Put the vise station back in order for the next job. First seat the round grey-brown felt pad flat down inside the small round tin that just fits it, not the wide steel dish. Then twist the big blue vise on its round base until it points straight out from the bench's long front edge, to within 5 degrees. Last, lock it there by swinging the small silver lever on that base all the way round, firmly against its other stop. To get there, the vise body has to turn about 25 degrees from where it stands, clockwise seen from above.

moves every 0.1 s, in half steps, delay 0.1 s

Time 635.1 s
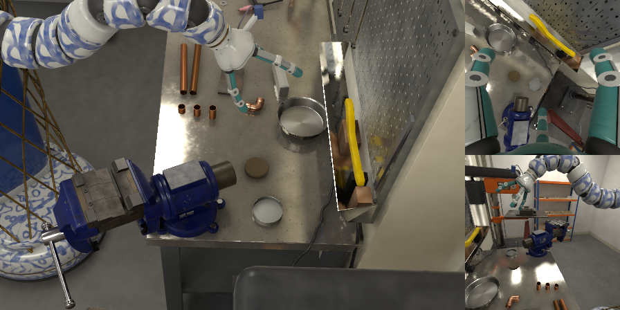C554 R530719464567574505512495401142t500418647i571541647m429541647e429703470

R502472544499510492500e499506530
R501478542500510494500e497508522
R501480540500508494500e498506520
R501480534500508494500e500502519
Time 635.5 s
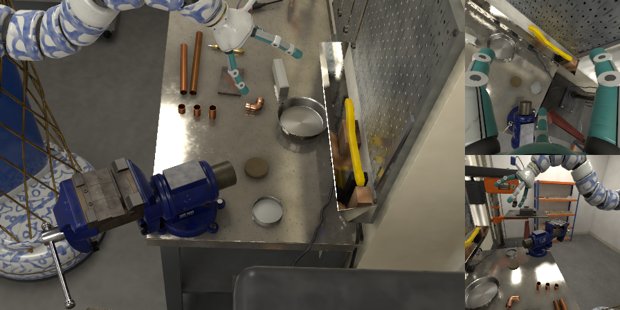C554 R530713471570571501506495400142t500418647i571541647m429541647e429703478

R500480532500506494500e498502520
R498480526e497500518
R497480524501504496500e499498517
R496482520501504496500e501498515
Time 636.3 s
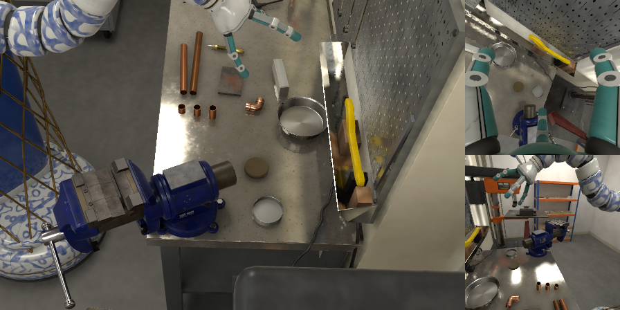C554 R530708477573568497501495400142t500418647i571541647m429541647e428703484

hold
R499498503
hold
R497496505
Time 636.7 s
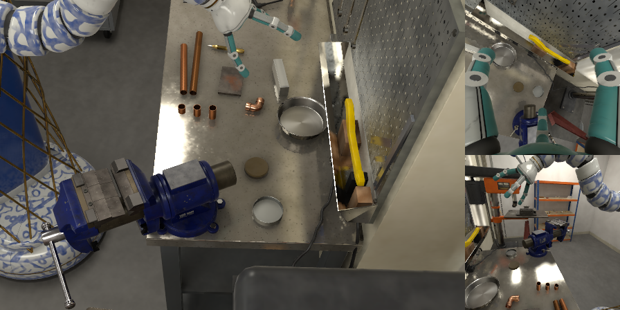C554 R530708477573568497501495400142t500418647i571541647m429541647e428703484

hold
hold
hold
hold
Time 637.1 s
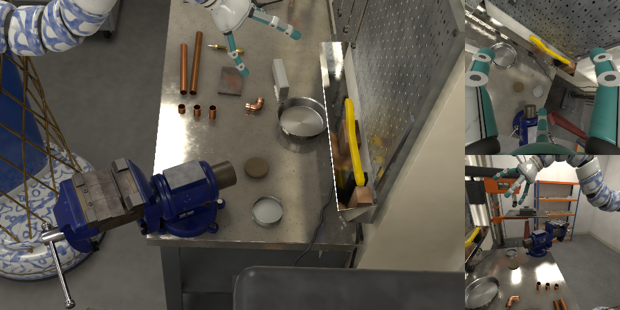C554 R530708478573568497501495400142t500418647i571541647m429541647e428703484

hold
hold
hold
R499504503e500508500
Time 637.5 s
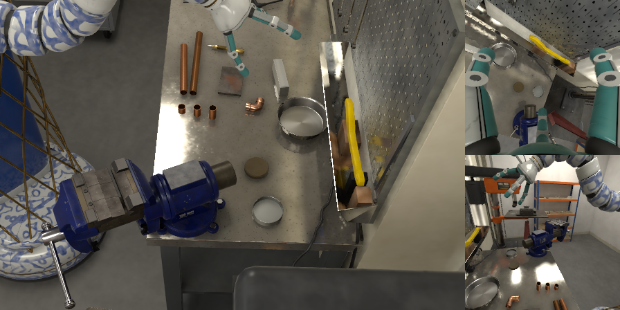C554 R530708478573568497501495400142t500418647i571541647m429541647e428703484

R499512503e501514502
R499522503e500526500
R496532501e499534498
R496542501e499544498
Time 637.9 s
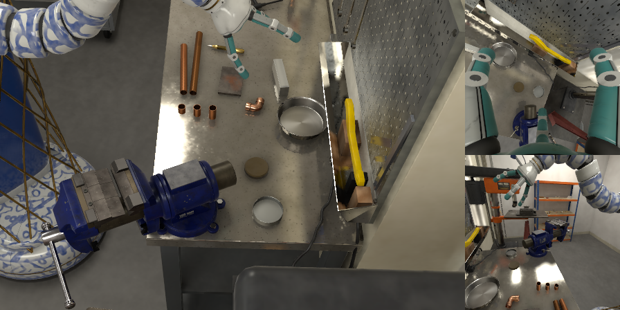C554 R530710478573568497501495400142t500418647i571541647m429541647e429704485

R499550503e497552499
R499558503e498560501
R499566503e498566501
R498568501e496568499
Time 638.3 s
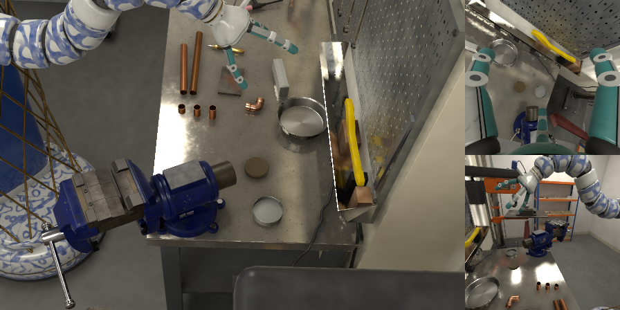C554 R530719478573568497501495400142t500418647i571541647m429541647e428712485

R498564501e497566499
R499558503e499560498
R499554503e500558500
R499556503e500560500
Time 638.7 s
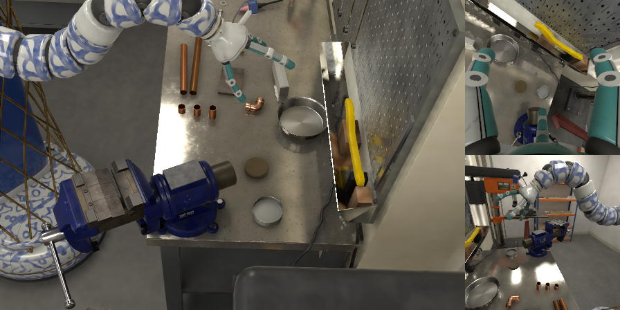C554 R530730478573568497501495400142t500418647i571541647m429541647e428723485

R499558503e500560500
R499560503e499562498
R499558503e499562498
R498558501e499562498
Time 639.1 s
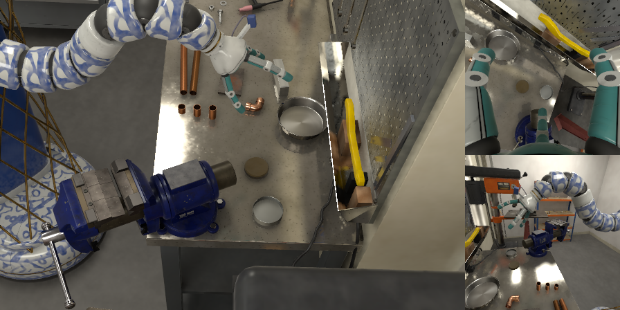C554 R530740478573568497501495400142t500418647i571541647m429541647e428733485

R498556501e500560500
R498556501e500560500
R499558503e500560500
R499558503e499562498
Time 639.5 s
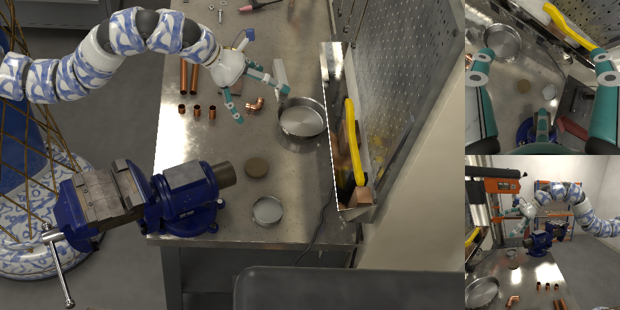C554 R530750478573568497501495400142t500418647i571541647m429541647e428743485

R499560503e499562498
R498558501e499562498
R498558501e500562500
R498558501e500560500
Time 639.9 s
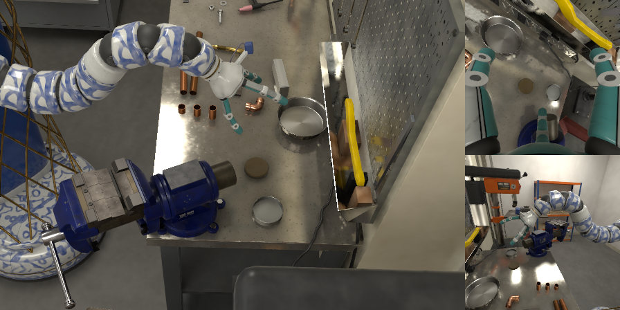C554 R530760478573568497501495400142t500418647i571541647m429541647e428753485

R499558503e500560500
R499558503e500560500
R499560503e500562500
R499560503e499562498
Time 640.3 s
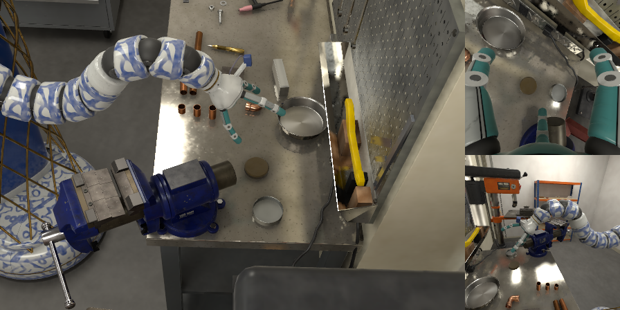C554 R530770478573568497501495400142t500418647i571541647m429541647e428763485

R498558501e499560498
R498556501e499560498
R498554501e500558500
R499556503e500560500
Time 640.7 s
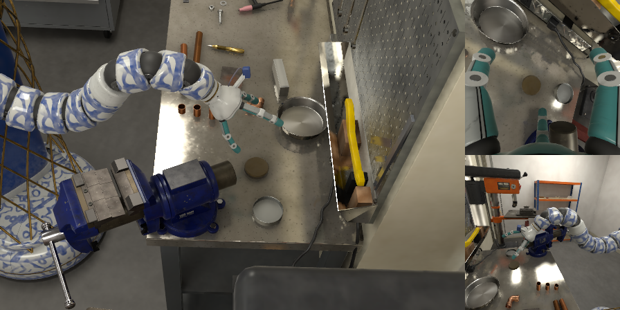C554 R530780478573568497501495400142t500418647i571541647m429541647e428773485

R499556503e500558500
R499552503e500556500
R498544501e502550499
R498534501e502540499
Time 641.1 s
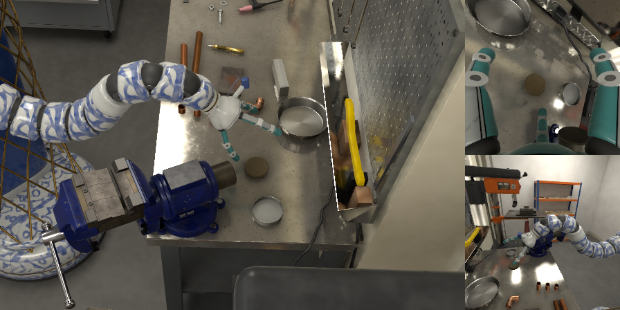C554 R530789478573568497501495400142t500418647i571541647m429541647e428782485

R498524501e501528497
R499514503e499516498
hold
hold
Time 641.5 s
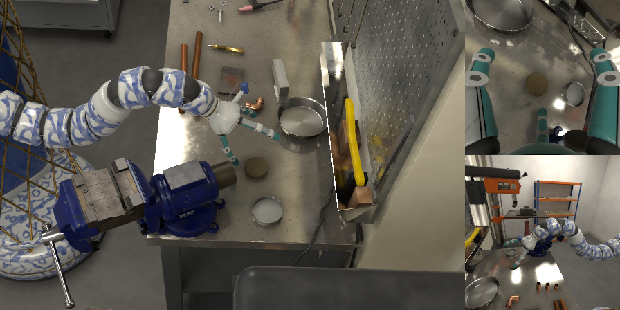C554 R530793478573568497501495400142t500418647i571541647m429541647e429787484

hold
hold
hold
hold
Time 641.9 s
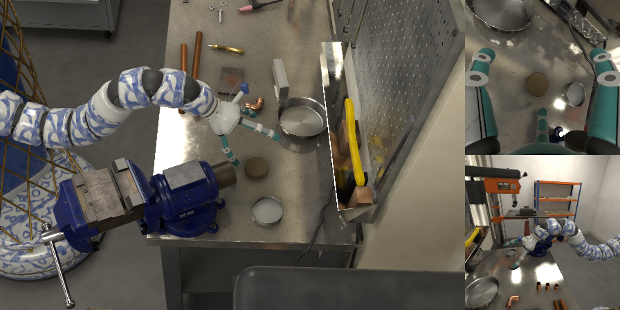C554 R530793478573568497501495400142t500418647i571541647m429541647e428788484

hold
hold
hold
hold
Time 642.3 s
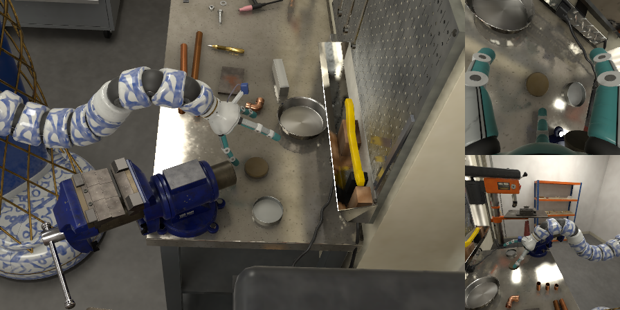C554 R530793478573568497501495400142t500418647i571541647m429541647e428788484

hold
hold
hold
hold
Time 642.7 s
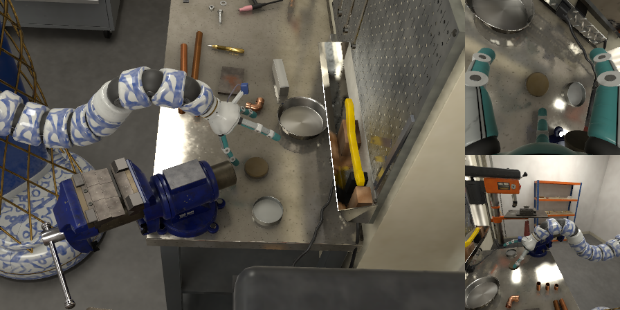C554 R530793478573568497501495400142t500418647i571541647m429541647e428788484

hold
hold
hold
hold
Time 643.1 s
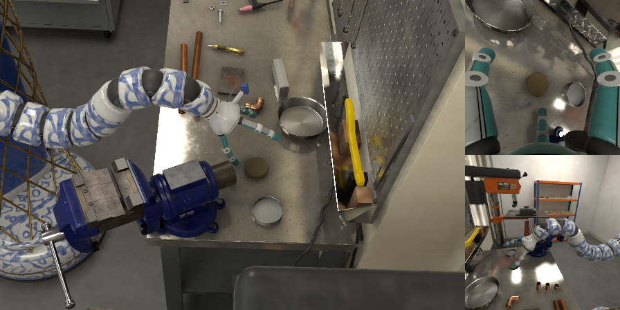C554 R530793478573568497501495400142t500418647i571541647m429541647e428788484

hold
hold
hold
hold
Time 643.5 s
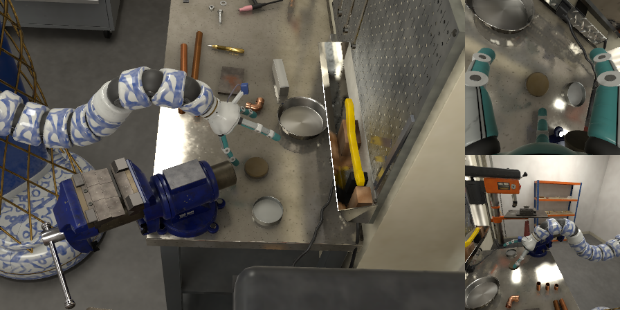C554 R530793478573568497501495400142t500418647i571541647m429541647e428788484

hold
hold
hold
hold
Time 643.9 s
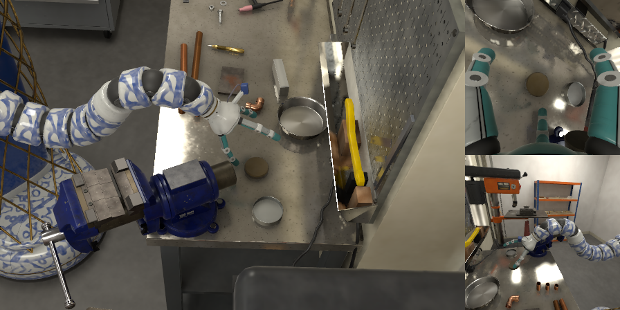C554 R530793478573568497501495400142t500418647i571541647m429541647e428788484

hold
hold
hold
hold
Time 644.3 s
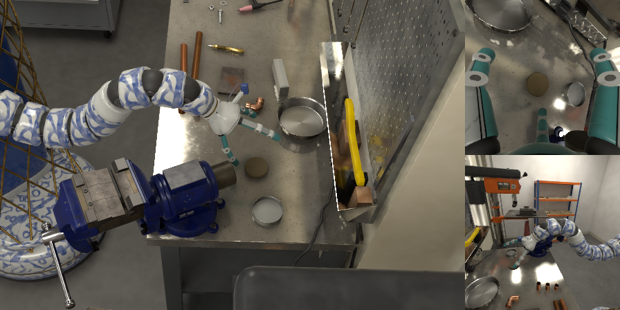C554 R530793478573568497501495400142t500418647i571541647m429541647e428788484

hold
hold
hold
hold
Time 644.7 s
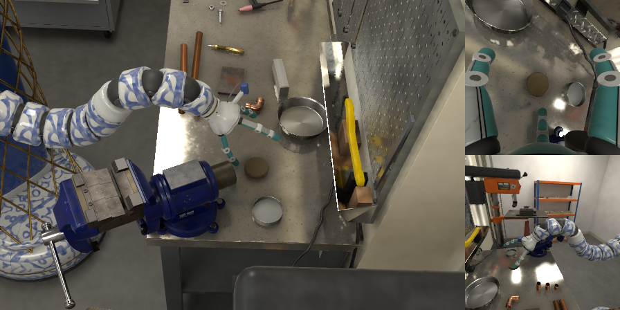C554 R530793478573568497501495400142t500418647i571541647m429541647e428788484

hold
hold
hold
hold
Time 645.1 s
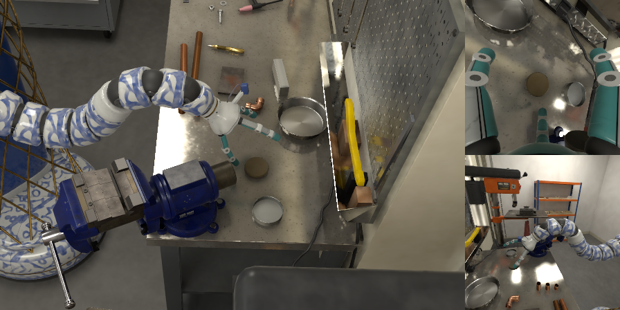C554 R530793478573568497501495400142t500418647i571541647m429541647e428788484

hold
hold
hold
hold
